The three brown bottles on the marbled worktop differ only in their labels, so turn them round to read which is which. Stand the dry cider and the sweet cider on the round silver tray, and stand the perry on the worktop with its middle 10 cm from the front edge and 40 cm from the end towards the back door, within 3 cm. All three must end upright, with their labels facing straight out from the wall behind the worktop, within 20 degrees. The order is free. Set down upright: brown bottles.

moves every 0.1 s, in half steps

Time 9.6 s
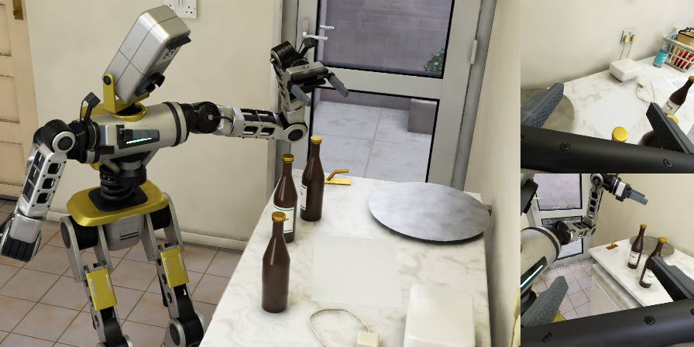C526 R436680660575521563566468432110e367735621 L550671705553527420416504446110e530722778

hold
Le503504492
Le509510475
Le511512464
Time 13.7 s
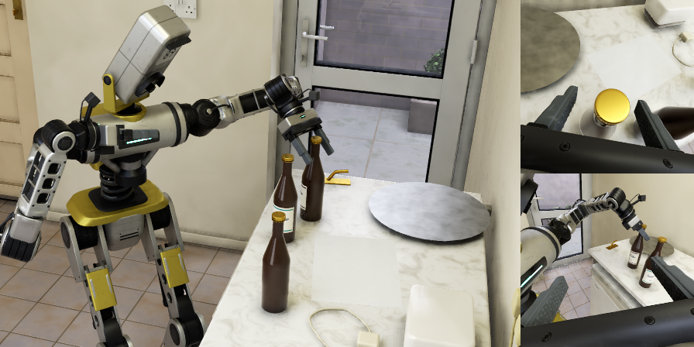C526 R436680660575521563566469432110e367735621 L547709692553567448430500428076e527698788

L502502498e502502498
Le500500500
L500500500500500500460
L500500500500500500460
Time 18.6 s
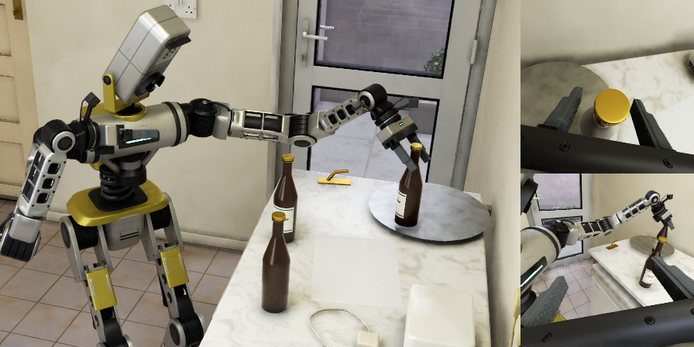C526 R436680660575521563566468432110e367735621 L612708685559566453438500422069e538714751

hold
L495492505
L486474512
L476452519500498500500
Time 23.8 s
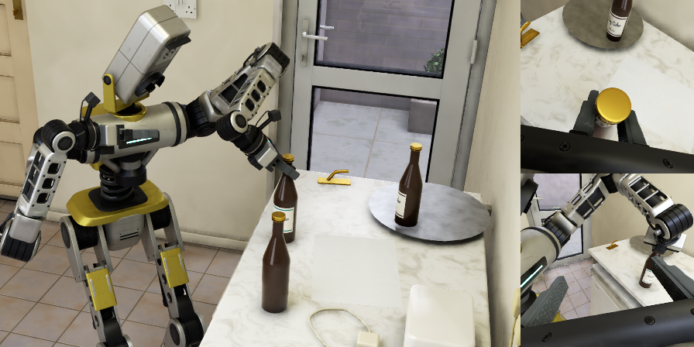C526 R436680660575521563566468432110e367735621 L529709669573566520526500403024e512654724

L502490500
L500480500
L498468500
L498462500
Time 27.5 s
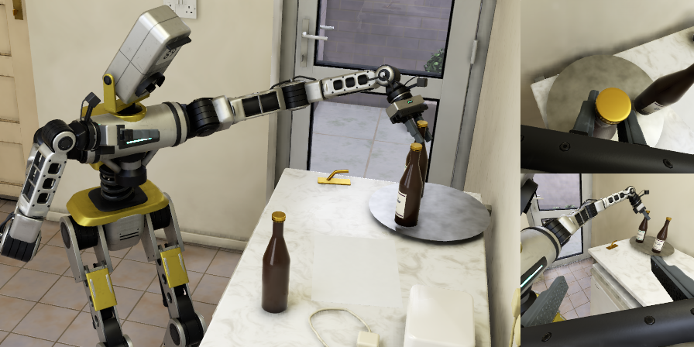C526 R436680660575521563566469432110e367735621 L622708723547565441421500438024e532697778

hold
hold
R498500500500500500466 L498502498500500502540
L498502498500500502540
R500500500 L500502500500500500540
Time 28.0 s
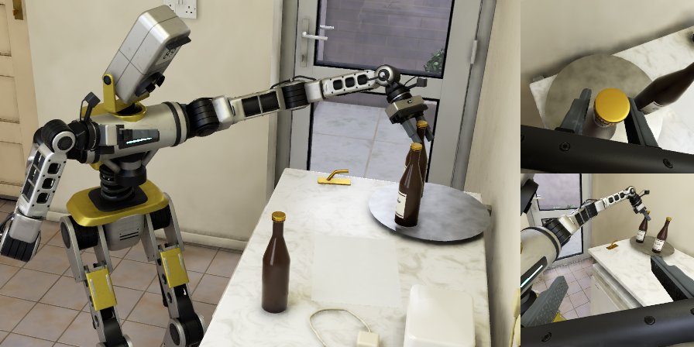C526 R436680660575521563566468432110e367735621 L622707723547566441421500438057e532696778

L500502502500500500519
hold
hold
hold
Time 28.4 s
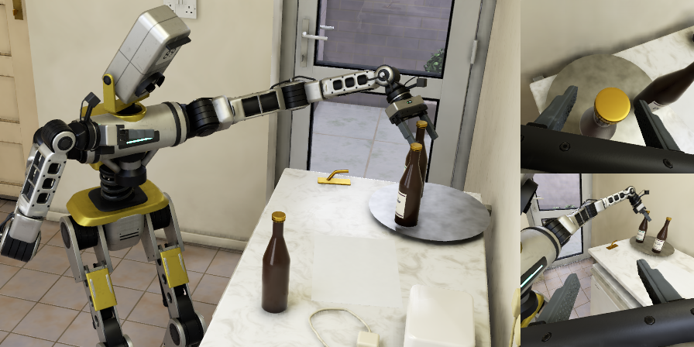C526 R436680660575521563566469432076e367735621 L622708723547566441421500438076e532697778

hold
R509500495500506500500 L497490505
R524502485501514504500 L490474514
R539506476501524506500 L481454525
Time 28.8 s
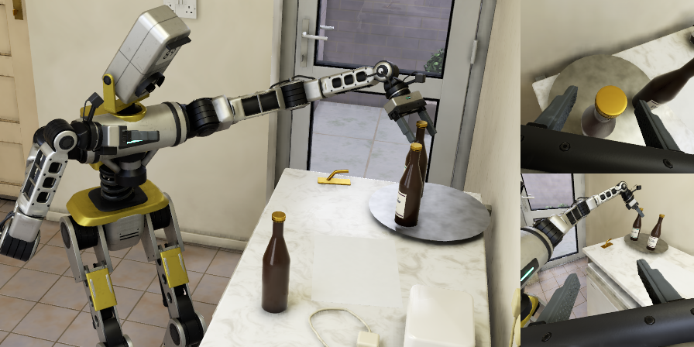C526 R440680657579522558562470427076e367734621 L620704725547566441421500438076e532697778

R552506469503532506500 L476434534500496500500
R560506464503536506500 L462426535500488500500
R559506462503538508500 L444430536500482500500
R560506464503540508500 L426444534500478502500
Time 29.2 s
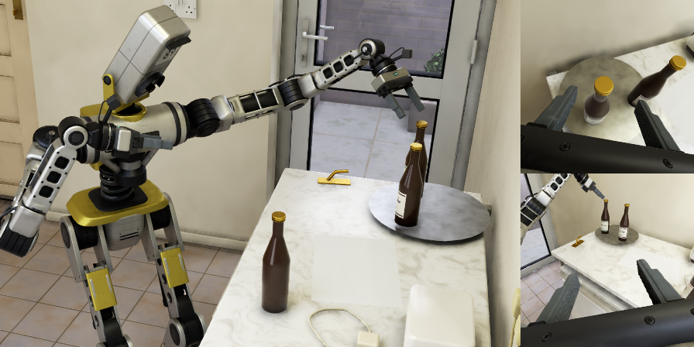C526 R452682650590526535542475413076e366730619 L610689733553565445428500431076e530698782

R560508464505540507500 L411458526500476502500
R557508462505538505500 L403472517500476500500
R557506462505538505500e531480494 L401482512500478500500
R557506462507538505500 L398486510500478502500
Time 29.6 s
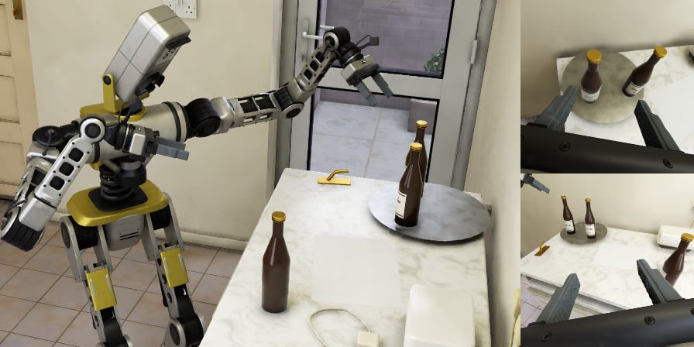C526 R465684642595530510516480403076e371724617 L589682737562565455441500419076e527707788

R557506462507538505500 L396486510500478502500
R555508462507540505500 L404488509502480502500
R553508462507540505500 L422492509502482502500
R553506462507538505500 L448496505500488502500e497490506
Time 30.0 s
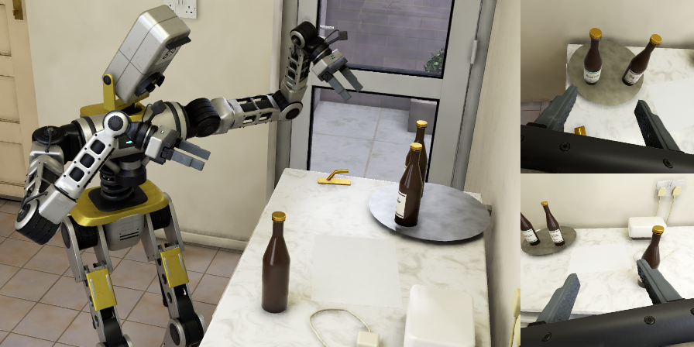C526 R477685633593534484488485402076e381719617 L570680739568565465454500411076e526709790

R553506462506538503500
R554508464506538503500 L494502499
R554508464506538503500 L500502498
R552506465508538501500
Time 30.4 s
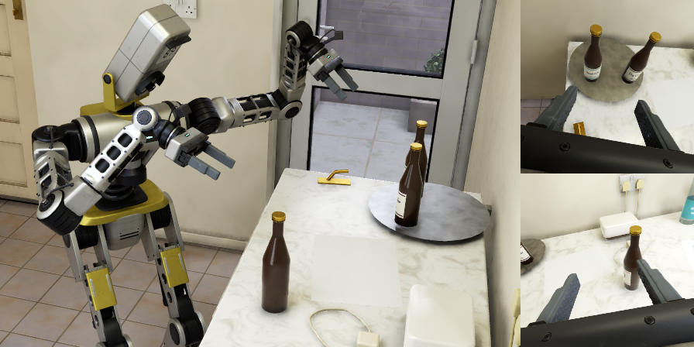C526 R489687625584537460462489408076e393714619 L569680739568565466455500411076e526708790

R550508465508540501500
R549510463508538501500
R549510463508538501500e552464523
R545514462508538501500e543450522 Le502504498
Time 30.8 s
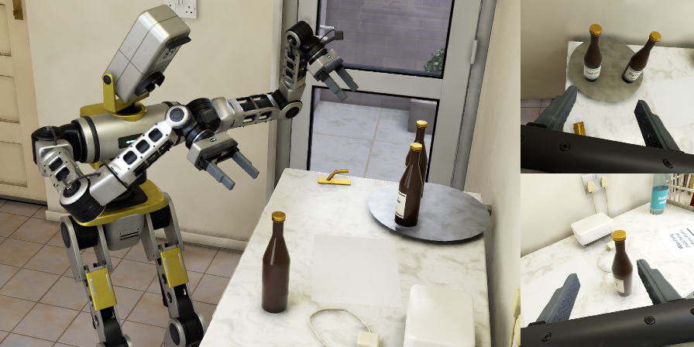C526 R500689617569541440437494423076e406708624 L569680739567565466455500411076e526708790

R543514460506538499500e540444525
R541516458508538499500e538444529
R536518457508538499500e539446535
R531520457506532499500e537458535
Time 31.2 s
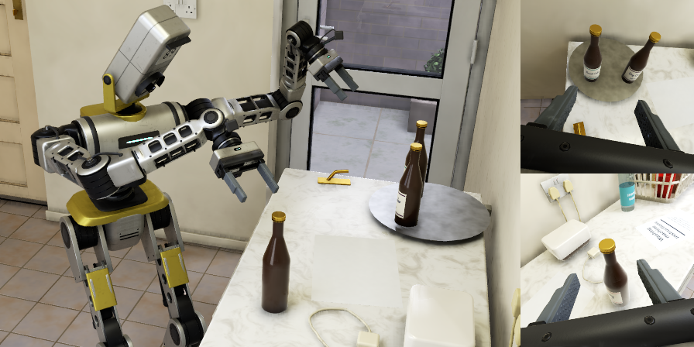C526 R508693607550544425417498444076e414695631 L569680739567565466455500411076e526708790

R525522458506522499500e528474528
R516518468504514497500e517484518
hold
R502502500500500500500
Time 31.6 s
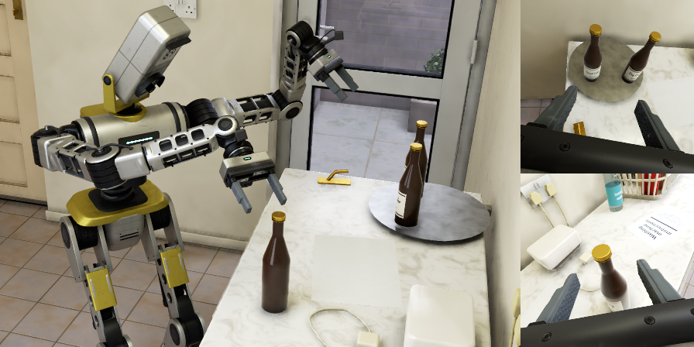C526 R511696602544545422413500451076e419692635 L569680739567566466455500411076e526708790

hold
R500500500
R507510491
R519524475e507498507
R529538458e518500514
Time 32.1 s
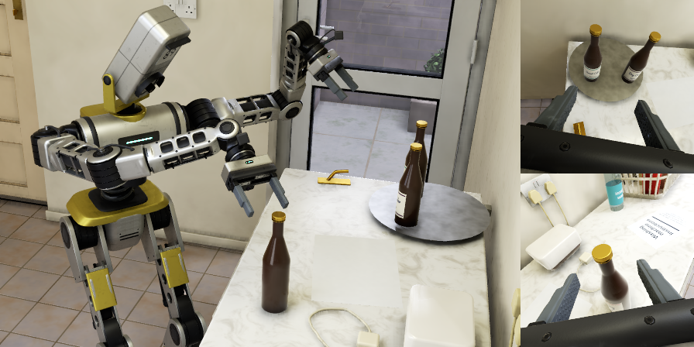C526 R513698600544545422413500451076e420692636 L569680739567565466455500411076e526708790

R535544445e523508521
R533542447e530508526
R526530456
R517516474
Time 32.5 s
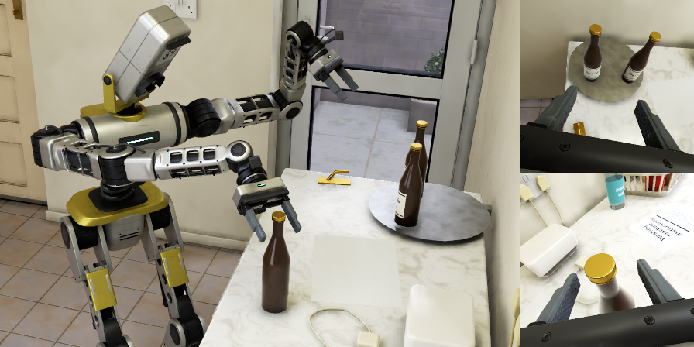C526 R520706589544545422413500451076e425693641 L569680739567566466455500411076e526708790

R507508489
hold
hold
R500500498500500500460
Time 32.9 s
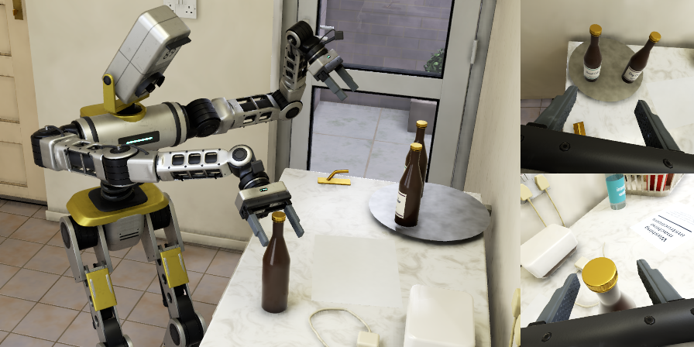C526 R521707587544545422413500451076e426694642 L569680739567565466455500411076e526708790

R500500498500500500460
R500500500500500500460
R500500502500500500464
hold
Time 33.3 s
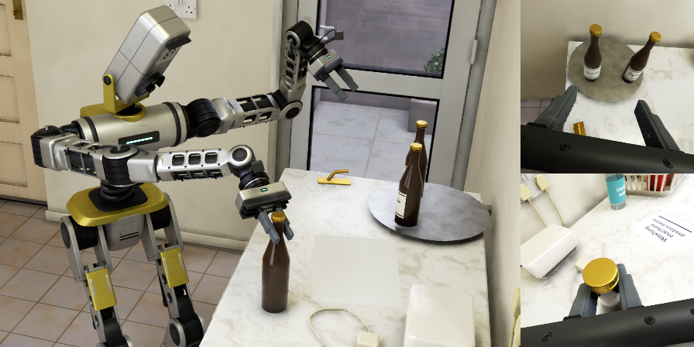C526 R521707587544545422413500451024e426694642 L569680739567565466455500411076e526708790

hold
R500500500
R500496500
R500488500
R500476500
R498462502
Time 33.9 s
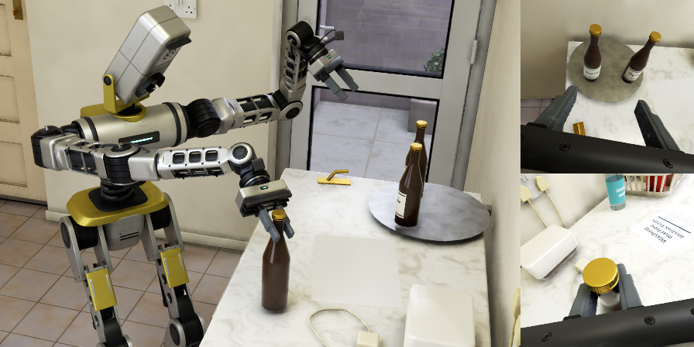C526 R521706587543546422413500451024e427693643 L569680739567566466455500411076e526708790

R499458504
R498460502
R498468500
R500478500
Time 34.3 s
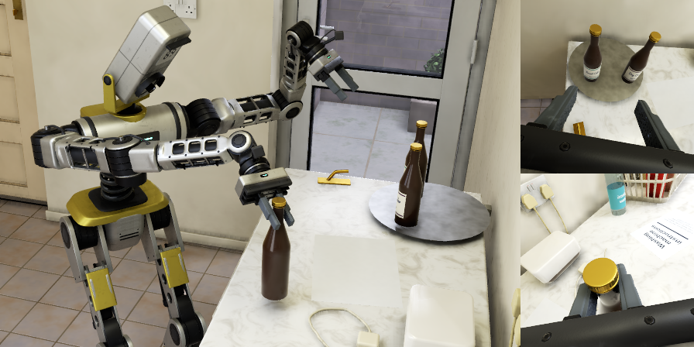C526 R521698587544545422413500451024e428689645 L569680739567566466455500411076e526708790

R500488502
hold
hold
hold
hold
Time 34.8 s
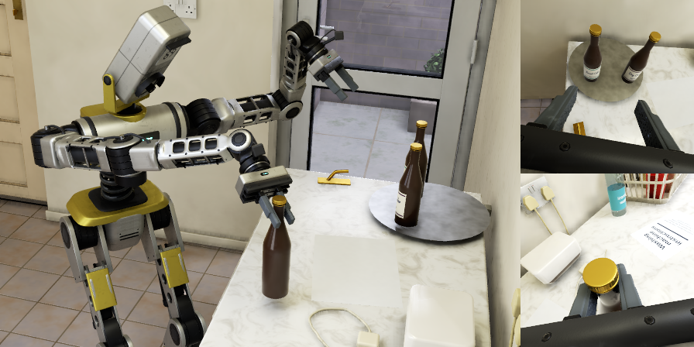C526 R521697587544545422413500451024e428689646 L569680739567566466455500411076e526708790

R504498518500490500500
R509498537500480500500
R511496553500470500500
R513496563500464500500
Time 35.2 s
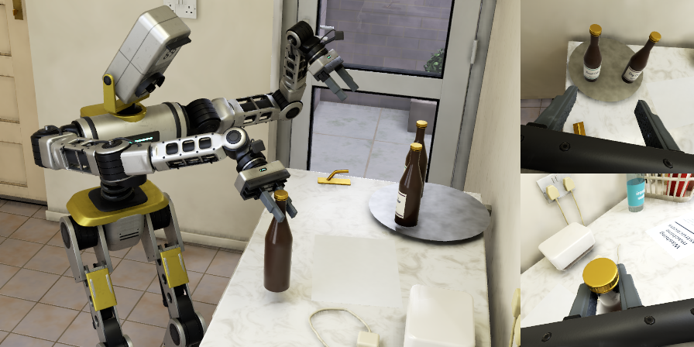C526 R523697596556545431423500437024e423689640 L569680739567566466455500411076e526708790

R513498567500462500500
R513496569500462500500
R513496569500462500500
R513496569500462500500
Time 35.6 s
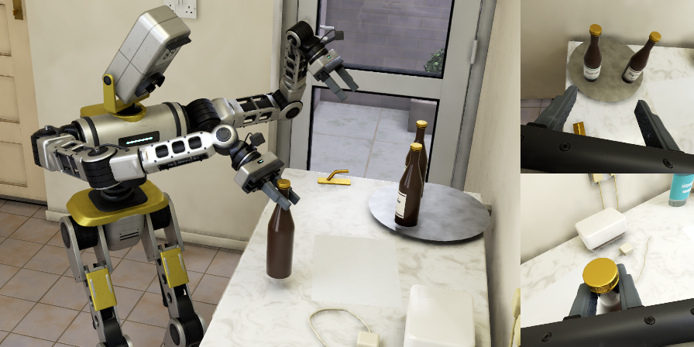C526 R526698610573545450444500417024e417691633 L569680739567566466455500411076e526708790

R513496569500462500500
R513496569500462500500
R511496569500462498500
R509496569500462498500
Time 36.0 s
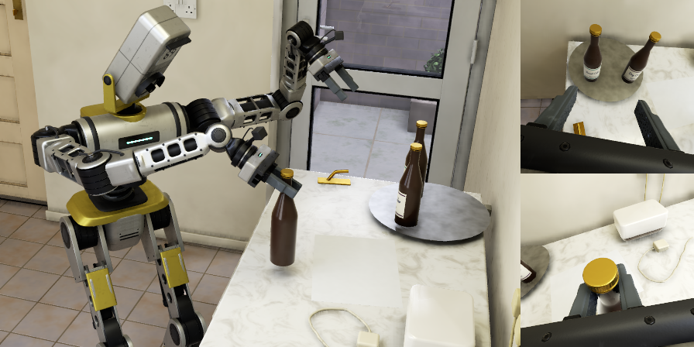C526 R529698625585545473470500405024e414693631 L569680739567566466455500411076e526708790

R509496569500462500500
R509496569500462500500
R510498571500462500500
R509496569500462500500
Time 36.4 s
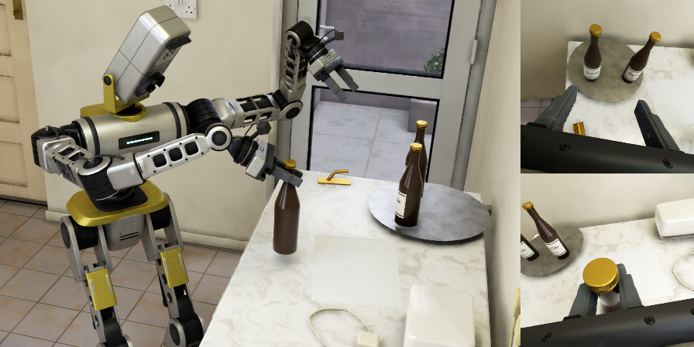C526 R531698641589545498498500400024e415696631 L569680739567566466455500411076e526708790

R507496570500462500500
R506496570500462500500
R505496568500462500500
R506496570500462500500
